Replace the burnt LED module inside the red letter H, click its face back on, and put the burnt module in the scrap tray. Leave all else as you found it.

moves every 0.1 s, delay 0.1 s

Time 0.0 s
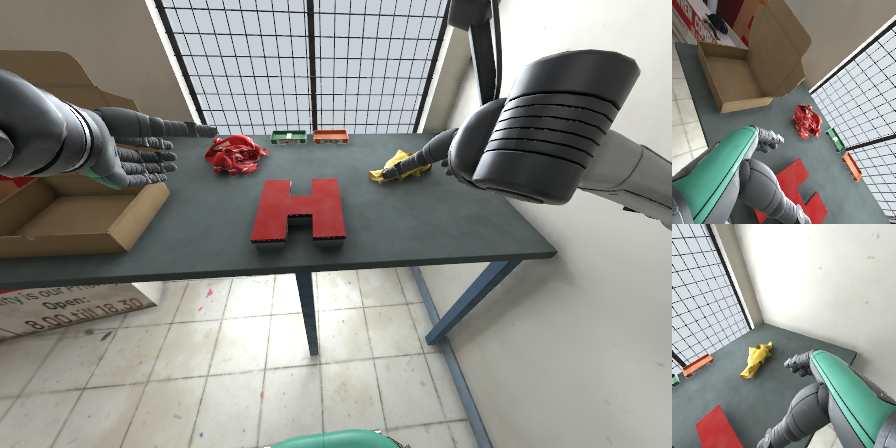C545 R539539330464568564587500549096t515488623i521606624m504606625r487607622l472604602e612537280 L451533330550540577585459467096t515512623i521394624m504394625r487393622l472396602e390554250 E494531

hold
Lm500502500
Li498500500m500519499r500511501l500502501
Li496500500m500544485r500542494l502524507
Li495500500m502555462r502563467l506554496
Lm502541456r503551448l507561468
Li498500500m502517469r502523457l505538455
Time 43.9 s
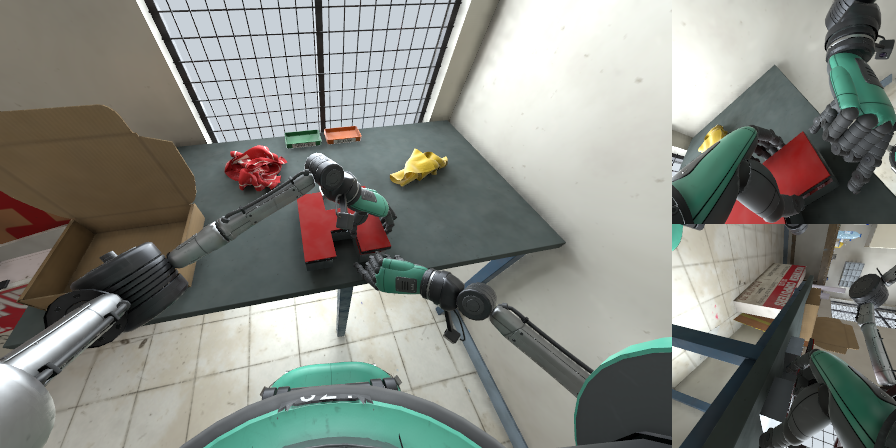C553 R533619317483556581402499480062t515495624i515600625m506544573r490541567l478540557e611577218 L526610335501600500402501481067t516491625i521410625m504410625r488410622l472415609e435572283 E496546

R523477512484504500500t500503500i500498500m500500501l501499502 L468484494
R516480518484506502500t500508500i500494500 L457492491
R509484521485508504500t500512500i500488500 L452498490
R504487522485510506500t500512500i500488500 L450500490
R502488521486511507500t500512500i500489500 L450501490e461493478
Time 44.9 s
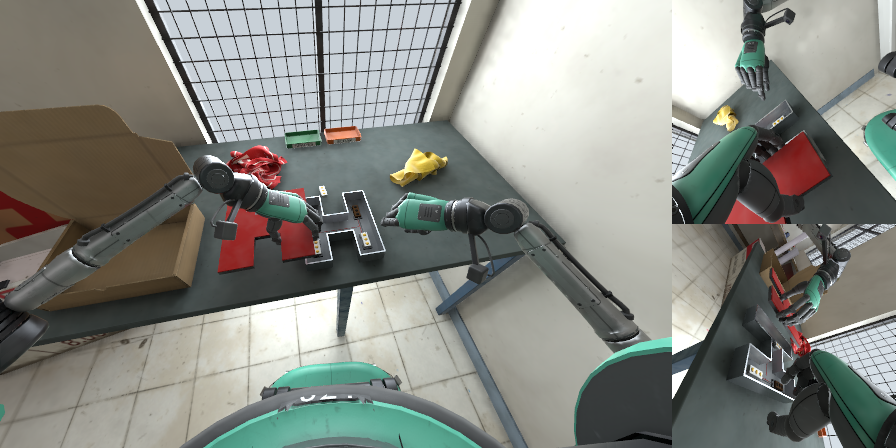C553 R543604335488588545404478517020t516522624i516571624m506544573r490540565l479539559e612579238 L479605325501600500402501480067t516491625i521410625m504410625r487410622l472415609e400567264 E496546

R502488521487510507500t499496501m500500501r500500501l500500501 L462516493
R502489522486511507500 L478523496
R503489522487511507500 L492528499
R503489521488510507500 L499525500
R502490519488510506500 L500518500
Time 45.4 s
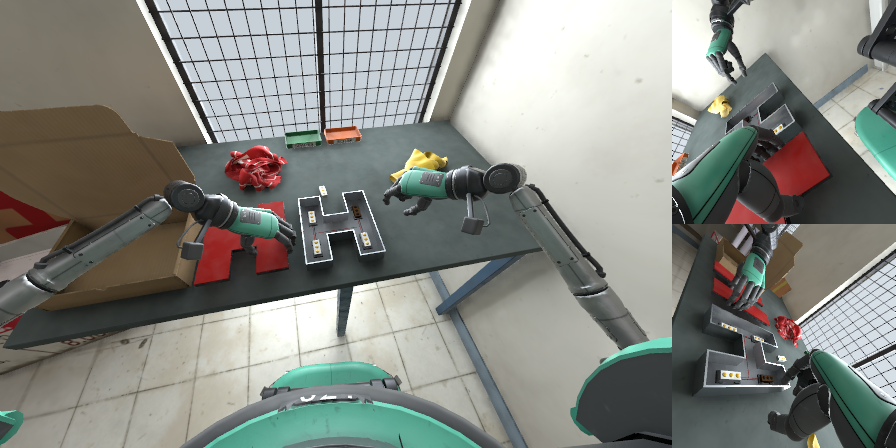C553 R544598346482595524413473542024t515519624i515574625m506543574r490540566l478539559e608580252 L466616322501600500402501480067t516491625i521410625m504410625r487410622l472415609e392565253 E496546

R502492514491508504500 L500513500
R501495509494505503500 L500511499
R500498504 L500507499
hold
R501500500
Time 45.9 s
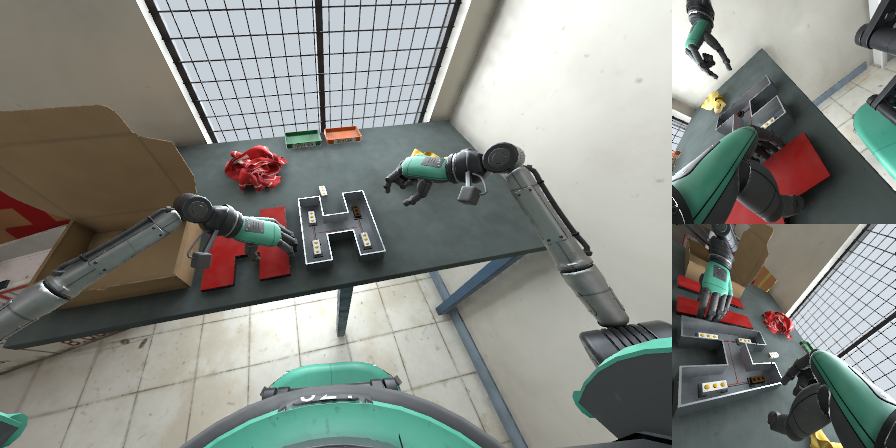C553 R545595352478597514420474553024t515519624i515574625m506543574r490540566l478539559e605580260 L466623322500600500402500480067t515491625i521410625m504410625r487410622l472415609e394567253 E496546

hold
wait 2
R496501501499504500500t500495500i500505500 Lt500473496i499515499m500508499r501503500
R492503503498508499500t500494500i500507500 L500498500t499500500i500501500m500501500r500501500
R488504505497511498500 Lt500501500i500499500m500499500r500499500l500499500
R485505507496514497500 Lt500501500i500498500m500498500r500498500l500498500
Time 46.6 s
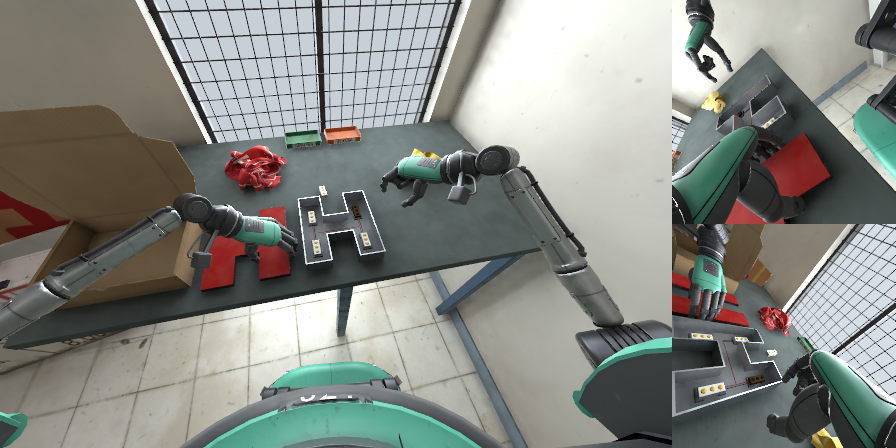C553 R543597353480597514424476560031t515515624i515579625m506543574r490540566l478539559e604580260 L466622322500600500402500480070t515494624i521410625m504409625r487409622l472415609e394567253 E496546

R483506508495516497500 Lt501500500i500498500m500497500r500497500l500497500
R483506508495516497500 Lt500501500i500497500m500497500r500497500l500497500
R483506508496516497500 Lt500508499i500492500m500492500r500492500l500492498
R483506508496516497500 L500498500t500513499i500488499m500488500r500488500l500489496
R483506508496516496500 L499488499t500510500i500492500m500491500r500491500
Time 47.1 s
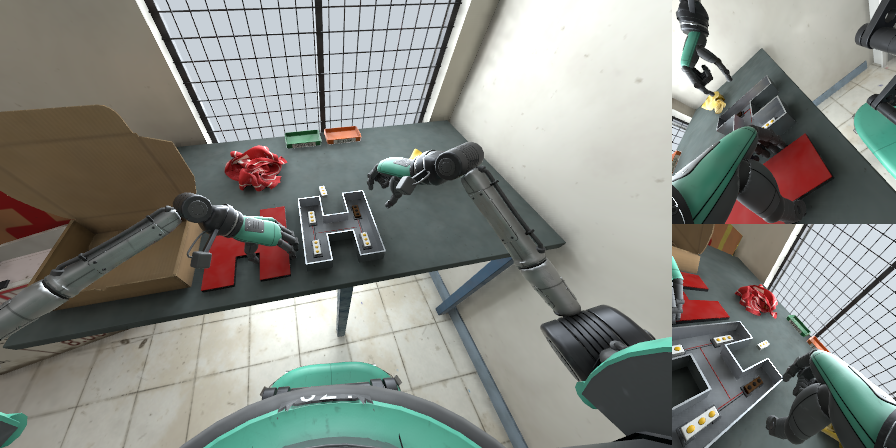C553 R534600357489599509444486582033t515513624i515581625m506543574r490540566l478539559e597583265 L466622322500600500402500480083t515499624i521402625m504402626r487402622l472407608e394567253 E496546

R483506508496517496500 L499476499t500504500i500498500m500497500l500496498
R483506508496517497500 L505466501t500499501i500503501m500502500r501501500
R483506508496516497500 L512462502i500504501m500504500r501503500
R485508508496515497500 L515469503i500504500m500504500r500504500l501501501
R487509507496513497500 L514481503t500499500m500504500r500504500
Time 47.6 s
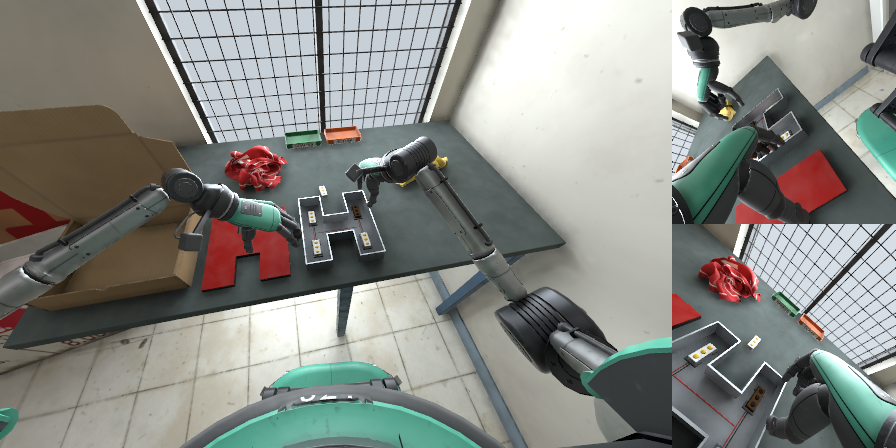C553 R525604361497600503471496596033t515513624i515581625m506543574r490540566l478539559e584586273 L469607323500600500402500480092t515506625i521399626m504399625r488398622l472401605e393564255 E496546

R491512504498508498500 L509491501m500502500l501500500
R495514502499504499500 L503497500l500499500
R499510500
hold
hold
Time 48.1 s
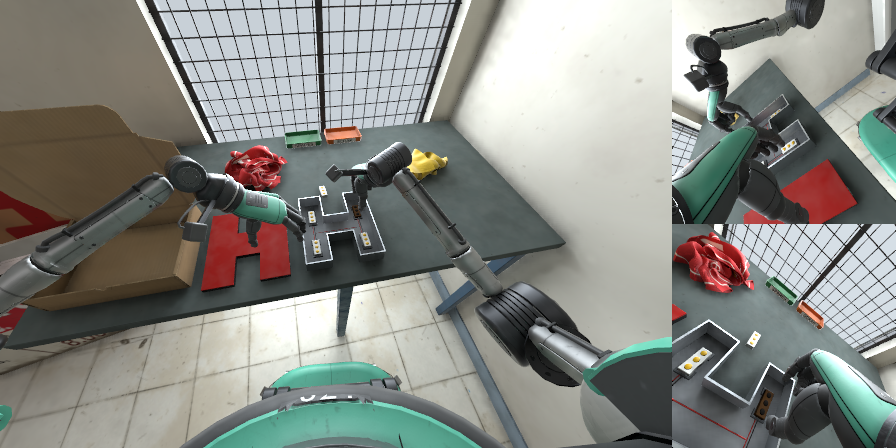C553 R522610363500600500482500598033t515513624i515581625m506543574r490540566l478539559e577587275 L472603324500600500402500480089t515505625i521401625m504401625r488401622l473402606e394564258 E496546

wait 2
Lt500501500i499499500m500506499r500502500
Lt499503500i497497500m500528492r500519498l500507503
Lt499505499i495495499m501549472r501546484l503532502
Lt500506499i495495499m502545456r502553459l507556481
Lm502525460r502536449l506548456
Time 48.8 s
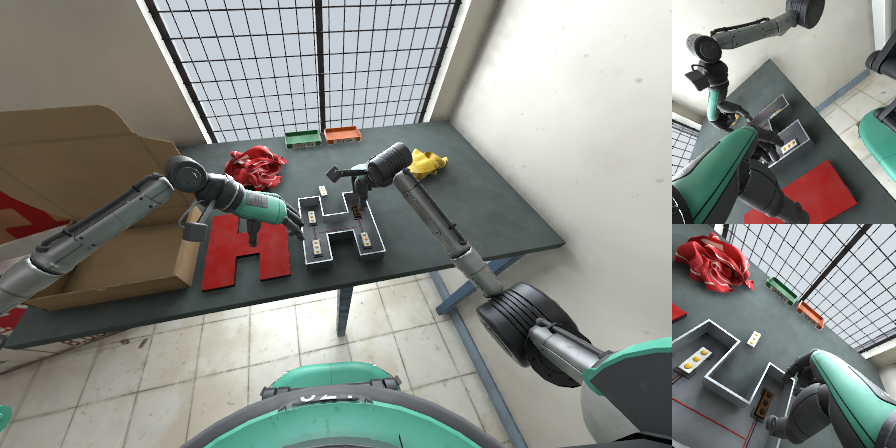C553 R522610363500600500482500598033t515513624i515581625m506543574r490540566l478539559e577587275 L472604324500600500402500480078t515508624i518398625m504432615r488424619l473414610e394564258 E496546

Lm501507481r502512462l503522454
Lm500502493l500503475
Lm500500496l500499491
R500501500 Ll500499497
R499508501499500500500
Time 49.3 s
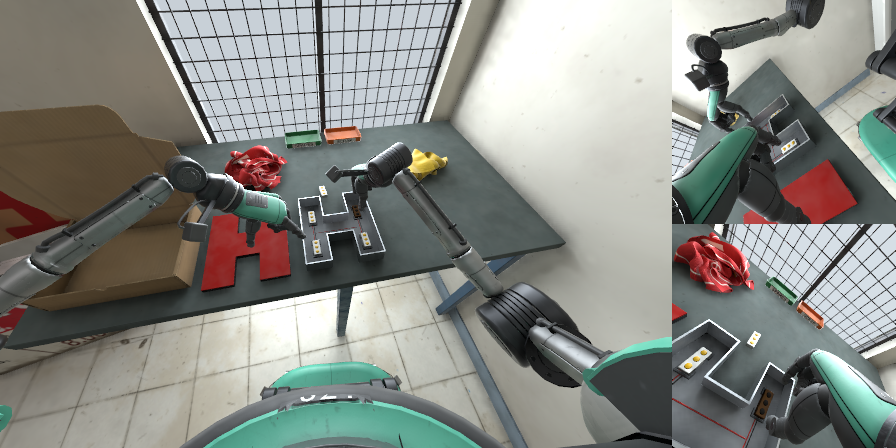C553 R522610363500600500482500598033t515513624i515581625m506543574r490540566l478539559e577587275 L472604324500600500402500480071t515512623i515395624m506457576r490459566l479462562e394564258 E496546

R499515501498500500500 Ll500500499
R500519500
R500518500
R500515500
R500511500
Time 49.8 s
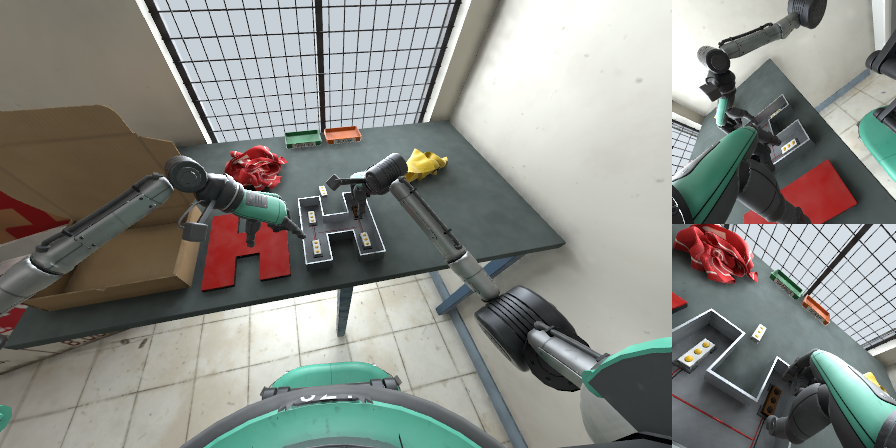C553 R522617363500600498482502598033t515513624i515581625m506543574r490540566l478539559e576588273 L472604324500600500402500480071t515512623i515395624m506457574r490459566l479461560e394564258 E496546

R500509500
R500508500
R500505500
hold
hold
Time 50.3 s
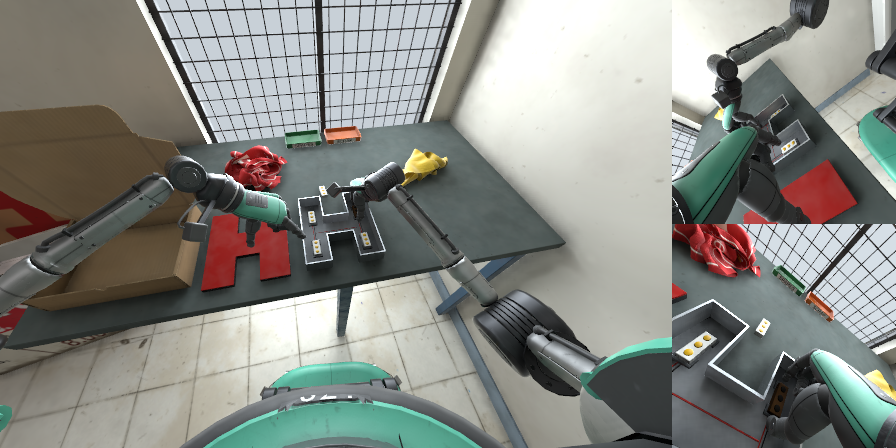C553 R522622363500600499482501598034t515513624i515581625m506543574r490540566l478539559e576589272 L472604324500600500402500480071t515512623i515395624m506457574r490459566l479461560e394564258 E496546

Rt501499500
Rt501501500i500499500
Ri500495500
R500500499t500501500
hold
Ri500495500
Ri500495500
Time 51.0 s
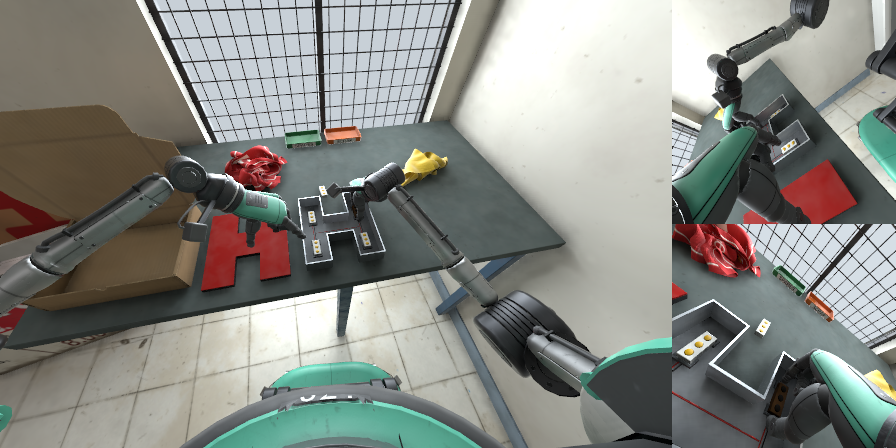C553 R522622363500600499482501598032t515513624i515576625m506543574r490540566l478539559e576589272 L472604324500600500402500480071t515512623i515395624m506457574r490459566l479461560e394564258 E496546

R500500500i500495500
Rt500503500i500497500
Rt500508500i501493499m500500498r500500499l501500499
Rt500509499i501492498r500500498l501500498
Ri501491498m500500497r500500497
hold
Rt501508499l500500499
Rt501509499i501492499m500500499r500501499l500500499
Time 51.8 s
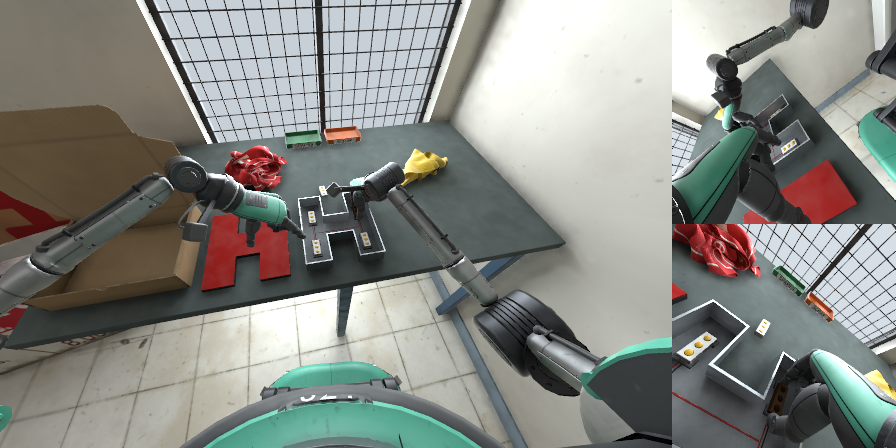C553 R522622363500600499482501598026t515517624i515572625m506543571r490541563l479540557e576589272 L472604324500600500402500480071t515512623i515395624m506457574r490459566l479461560e394564258 E496546

Rt501511499i501491499m500500499r500501498
Rt501512499i501489499m500500498l500500499
Rt501513498i501488498
Rt501515497i502486497r500500499l500500499
Rt501517497i502484496
hold
Rt501519496i502483496m500501499r500501499l500501499
Rt501520496i502483496m500501498
Rt501521496i502482496r500501499
Rt502523495i503481495r500500499l501500499
Rt502524495i503480495m500500499
Rt502525495i503478494r500500499
Rt502526494i503477493m500500499r500500499l500500499
hold
Rt502528493i503475492m500500499r500501499
R500501500500500500500t502529492i503474491l500501499
R500501499501500500500t502530492i503473491m500500499r500501499
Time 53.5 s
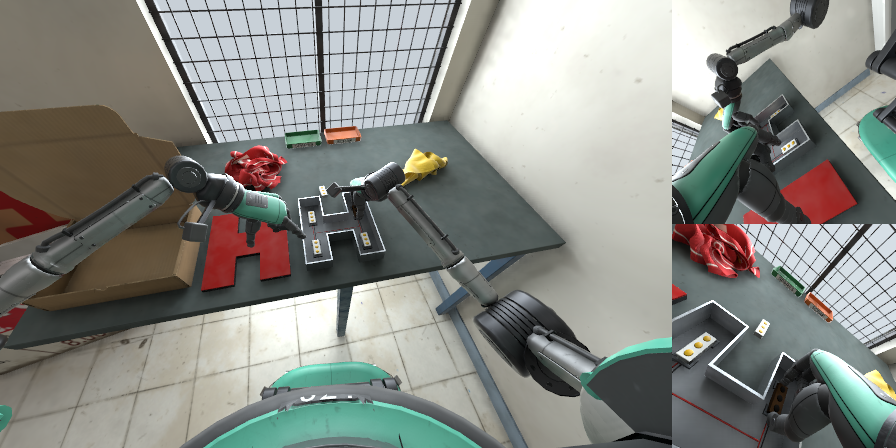C553 R522621363500600499482501598024t515518624i516570625m506544566r490542559l478540553e576589272 L472604324500600500402500480071t515512623i515395624m506457574r490459566l479461560e394564258 E496546

R501501499502500500500t503531491i504472490m500500499
R501500499503500500500t504532491i505471490r499500499
R501500499504500501500t504533490i506470489m500500499r499500499l500500499
R500500499504500501500t504534490i505468488
R499500499504499501500t501534490i501466487m500501499r500500499
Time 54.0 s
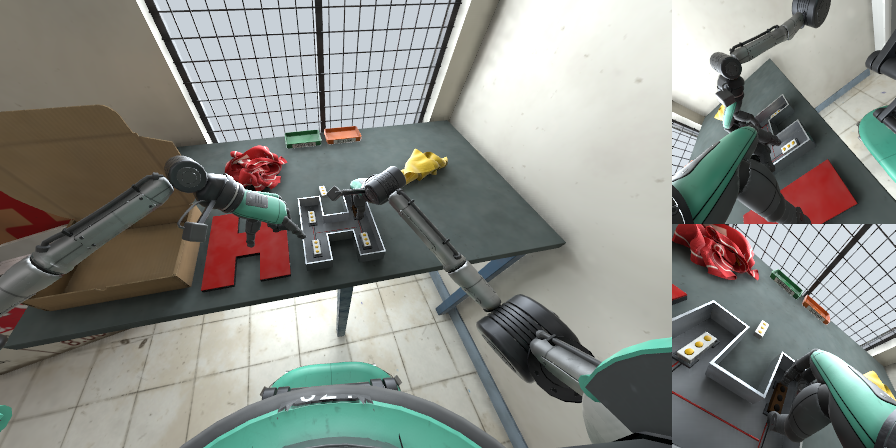C553 R522621363499600503482496598024t516519624i519571626m506544564r490543557l478541552e577590270 L472604324500600500402500480071t515512623i515395624m506457574r490459566l479461560e394564258 E496546

R500500499503499501500
R501501500502500500500
R501501500502500500500t502534489i499466486m500500499r500501499
hold
hold
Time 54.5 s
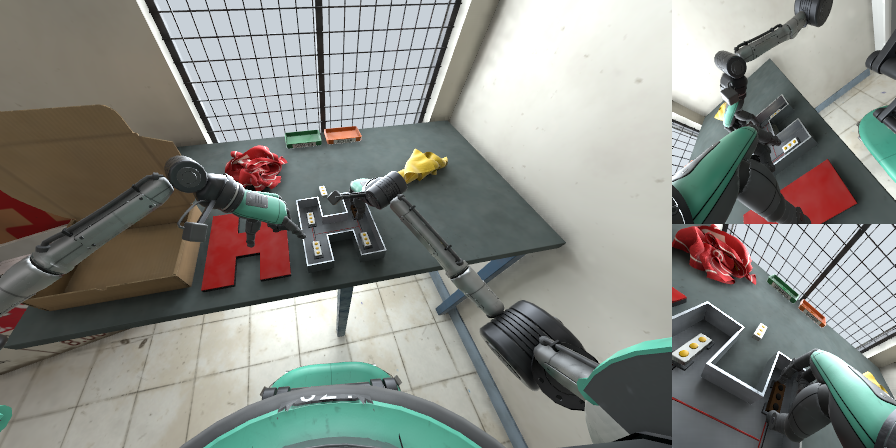C553 R522621363498600508482492598024t516519624i519571626m506545563r490543557l478541551e578590268 L472604324500600500402500480071t515512623i515395624m506457574r490459566l479461560e394564258 E496546

R501501501t505534489i506467487
hold
hold
R500489500t504532491i504469489l500500499 L502500505500496500500t500490501i500504501e500498503
R502475500t504529492i503471490 L503500511500491500500t500485502i500509502
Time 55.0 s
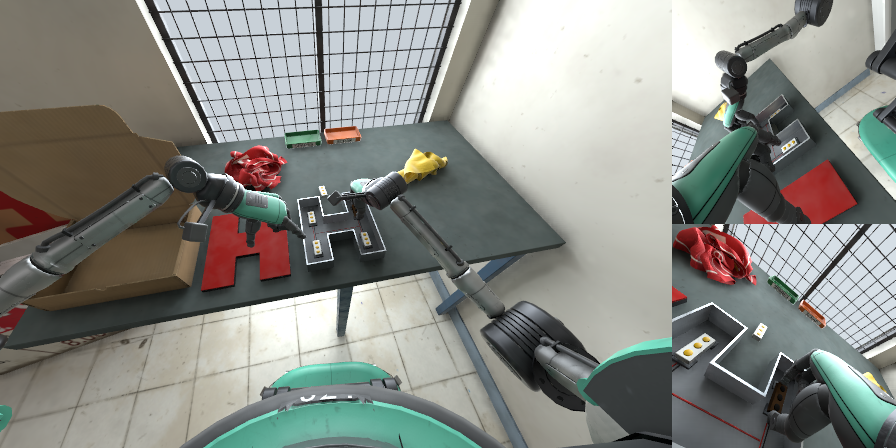C553 R522621363498600508482491598024t515519624i517571625m506545563r490543556l478541551e578590268 L472604324500600500402500480071t515512623i515395624m506457574r490459566l479461560e394564258 E496546

R509463500502498500500t503526493i501474491 L504500516500486500500t500484501i500512501
R518460500503496501500t504525494i499475492 L506500518500483500500t500487500i500513500
R534469499505492502500t504524495i500476493 L507500520500481500500t500496500i500511500
R547481499507489503500t503523495i502477493 L506500521500481500500t500495500i500505500
R554488499507488504500t501523495i503478494 L506500521501481500500t500497500i500501500
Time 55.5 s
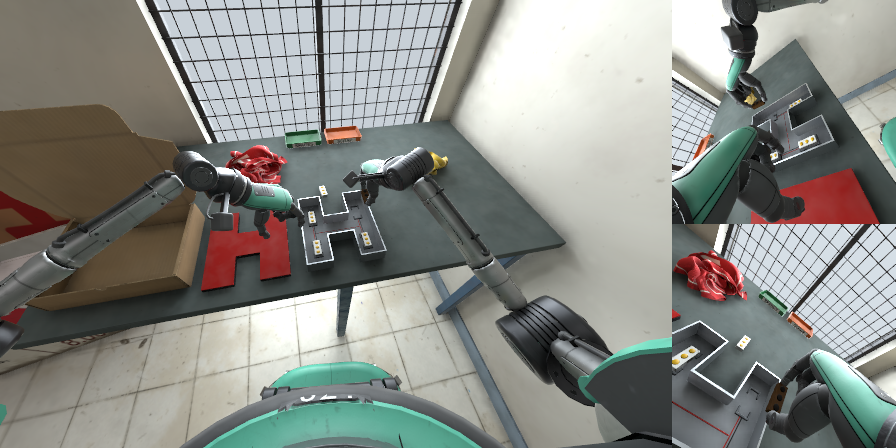C553 R530604363496599513476486596025t517518624i515571625m506545563r490543556l478541551e586587269 L474604332500600499411500455044t515493624i515412625m506457574r490459566l479461560e397565262 E496546

R555489499508488504500t500522495i503479494 L507500521501481500500t500492500i500505500m500500499r500500499l500500499
R554488498508488504500 L506500521500481500500t500499500i500502500m500500501r499500500l501500500
R553488498508488504500 L506500521500481500500t500497500i500504500m501500500
R552489499508488504500 L506500521501481500500t500502500i499500500m500500501
R548490500507489503500t500521495 L506500521501481500500i499500500
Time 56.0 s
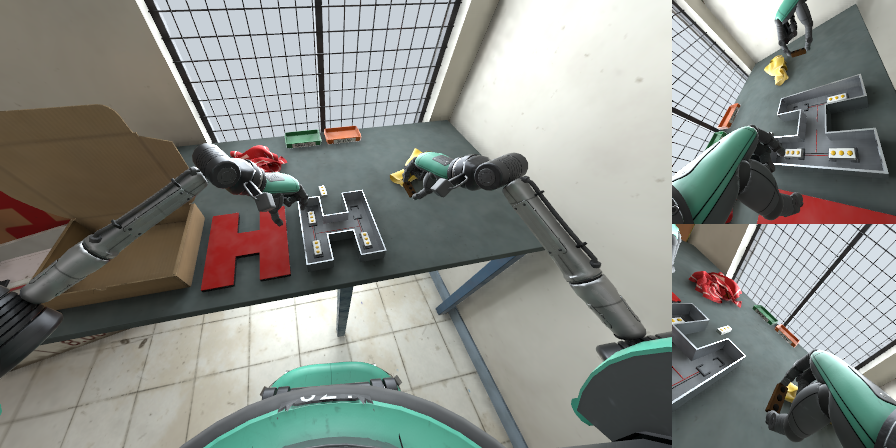C553 R559597362485595526456470585025t517518624i515571625m506545563r490543556l478541550e610577255 L478604344501600499433500426037t515488624i515417626m506457574r490460566l479461560e403568267 E496546

R538492500506492502500 L506500521500481501500i500499500
R525494500504494502500 L506501522500481501500
R512497499 L506501522501481500500
L506500521501481500500
L506500521500481500500
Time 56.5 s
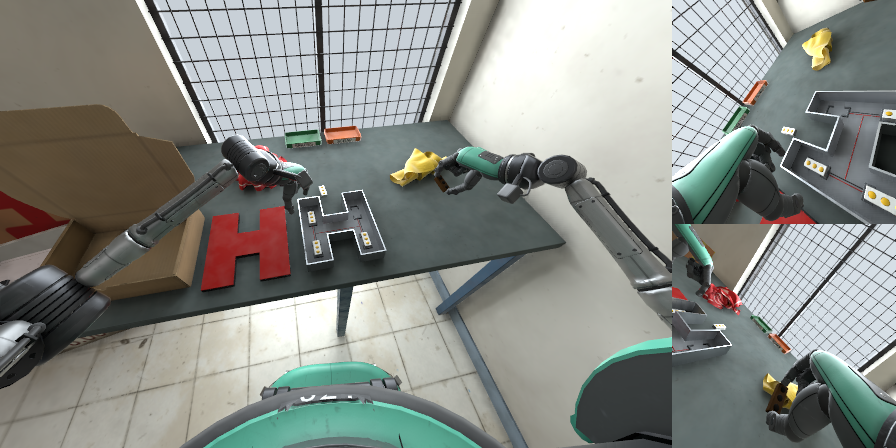C553 R576593363477592532447461575025t517518624i515571625m506545563r490543556l478541550e617571249 L481604356500600500463500407038t515489625i515416626m506457575r490460566l479461560e413571274 E496546

Rt499521496 L506500521500481500500
R500500500 L506500521501481501500
L506500521501482501500
L507500521500482500500
L507502521500481500500
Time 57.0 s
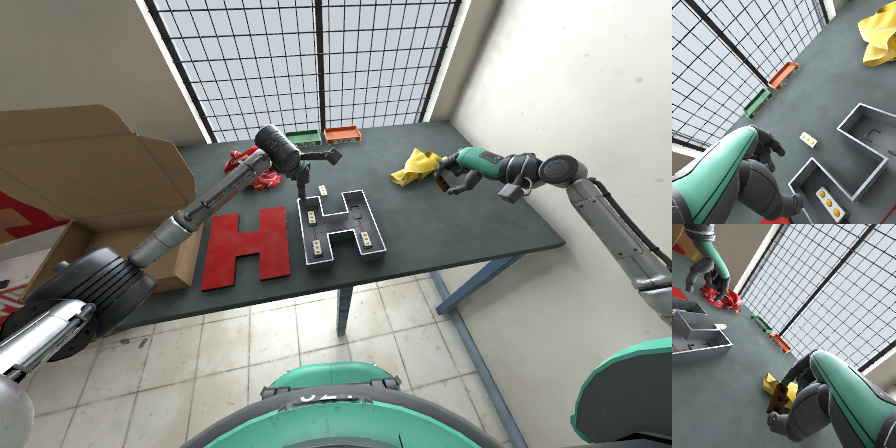C553 R577593363478592532447461575025t515518624i515571625m506545563r490543556l478541550e617571249 L484604368500600500498500400038t515489625i515416626m506457575r490460566l479461560e426571281 E496546

L509504522501482500500
L511508521501485500500
L514513518500491501500
L516517515500495501500
L515518511501498500500
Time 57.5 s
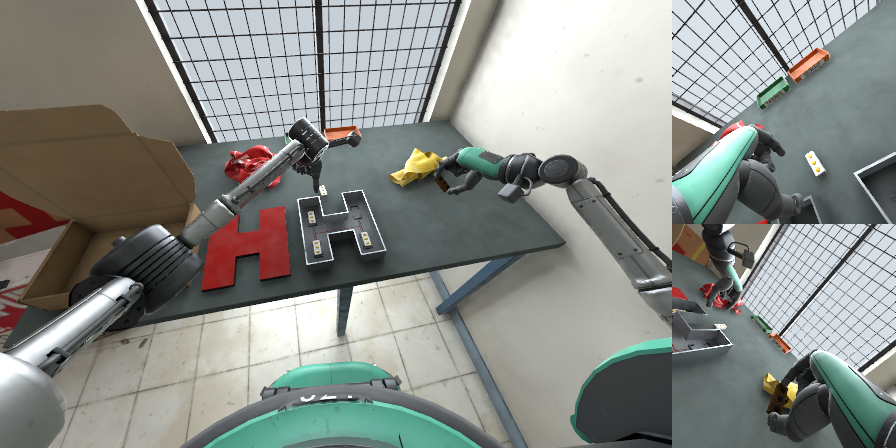C553 R576593363478592532447461575025t514518624i515571625m506545563r490543556l478541550e617571249 L490608379500600499527499404038t515489625i515416626m506457575r490460566l479461560e443567288 E496546

L512515508
L506509504
hold
L500500500
hold
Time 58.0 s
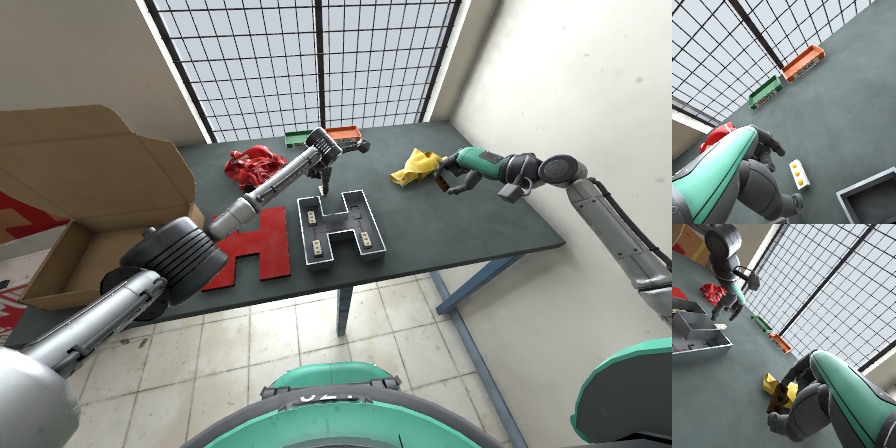C553 R576593363478592532447461575025t514518624i515571625m506545563r490543556l478541550e617571249 L495615383500600500529500404038t515489625i515416626m506457575r490460566l479461560e451566290 E496546

L501501500
L503506500
L504511501
L503513501
L501512501
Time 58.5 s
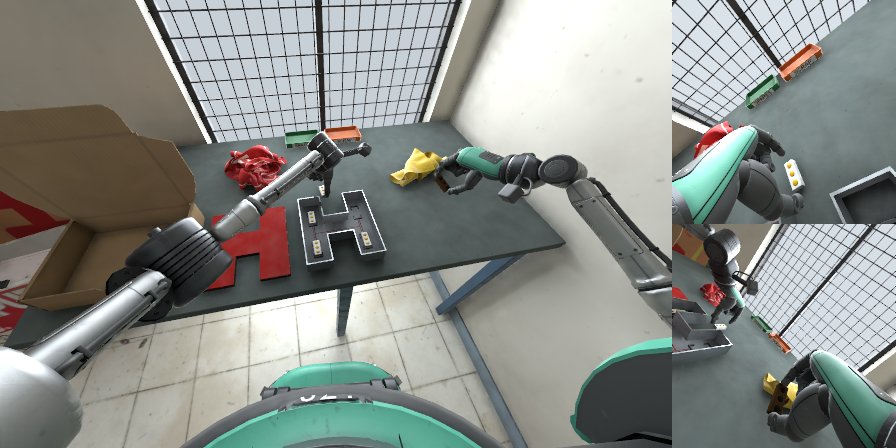C553 R576593363478592532447461575025t514518624i515571625m506545563r490543556l478541550e617571249 L496618383500600500528500404038t515489625i515416626m506457575r490460566l479461560e453566289 E496546

L501509500e500497501
L500506500e498496503
L499505500e498497502
L500506500e499498501
hold
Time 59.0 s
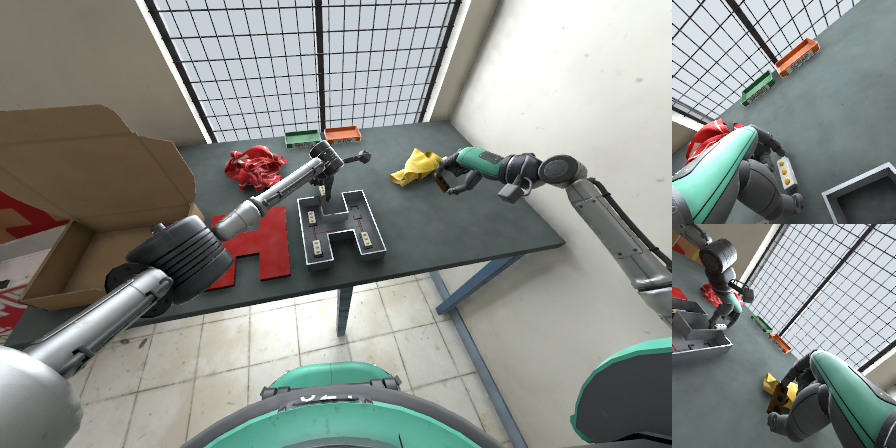C553 R576594363478592532447461575025t514518624i515571625m506545563r490543556l478541550e617571249 L496623383500600500528500404038t515489625i515416626m506457575r490460566l479461560e453565290 E496546

hold
hold
L499499499t500495500i500505500
L499497499
L500496500i500505500
Lt500496500i500505500
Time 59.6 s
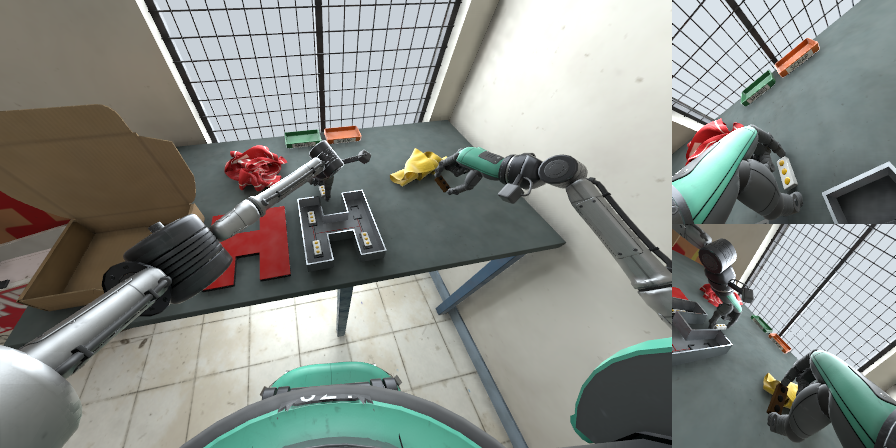C553 R576593362477592532447461575025t514518624i515571625m506545563r490543556l478541550e617571249 L496622383500600500528500404033t515486624i515420625m506457575r490460566l479461560e453565290 E496546

Li500505500
Lt500496500i500505500
Lt500496500i500505500
Lt500500499i500501500
Lt500492499i501508499m500500499r500500499l500500499
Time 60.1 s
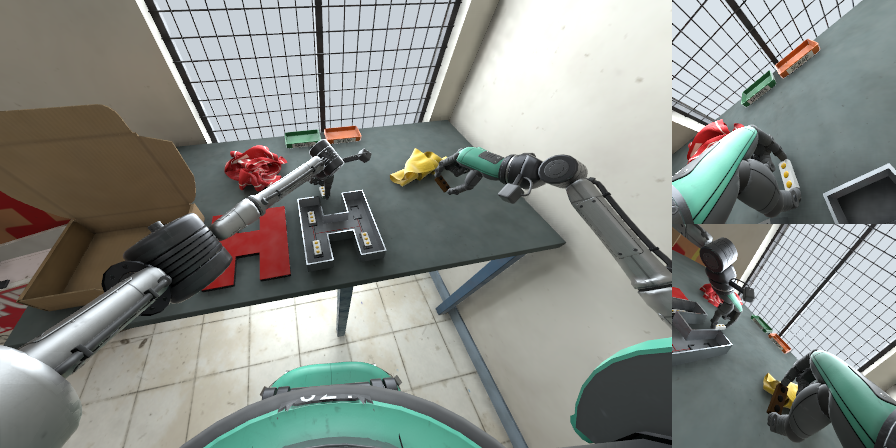C553 R576593363478592532447461575025t514518624i515571625m506545563r490543556l478541550e617571249 L496622383500600500528500404026t515482625i515426626m506457575r490460566l479461560e453565290 E496546

Lt501484497i502516496m500500497r500500497l500500497
Lt502478495i503522494
Lm500500497r500500497l501500497
L500498500t502478495i502521494m500500497r500500497l501499497
L500488500m500500497
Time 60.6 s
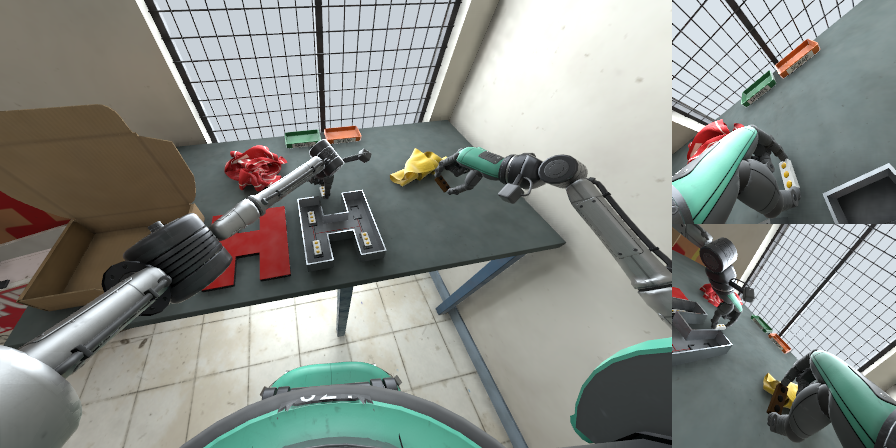C553 R576593363478592532447461575025t514518624i515571625m506545563r490543556l478541550e617571249 L496622383500600500528500404024t515481624i516428625m506457571r490460563l479461556e453565290 E496546

L501476498m500500497r500500497l500499498
L509470492500501502500
L519470485501501505500i503521495m500500497r500499497l500500498
L531481476501501509500e511493503
L540493468501502511500m500500497r500499498l500499498e517488505
